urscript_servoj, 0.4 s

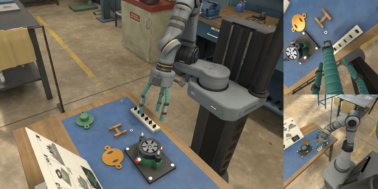R joints 69 -93 2 139 -8 23 19, 401 -19 944, 29 12 -95, 4 -99 -11, 93. Torso joints 722. Base. Camera 863 566 1580, -46 -67 -59, -83 55 2
servoj([1.1957, -1.6275, 0.0394, 2.4339, -0.1337, 0.4062, 0.3346])
rq_move(70)
set_torso([0.722])
set_base([0.000, 0.000, 0.0000])

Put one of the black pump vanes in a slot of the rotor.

servoj([1.1935, -1.6248, 0.0573, 2.4399, -0.1291, 0.3831, 0.3318])
